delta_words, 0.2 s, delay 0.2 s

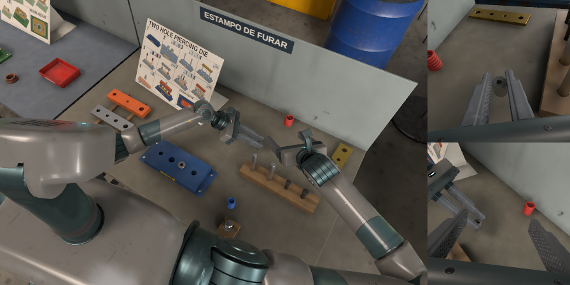R 231 843 583, -15 57 81, 98 0 18, 100. L 164 976 657, 82 56 -13, -15 0 -99, 23. Base. Camera 1051, -1 83 56, 100 1 0

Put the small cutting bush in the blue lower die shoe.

R right 0 tipaway 0 L left 105 up 39 near 11 ccw 7 close 13 B500500500
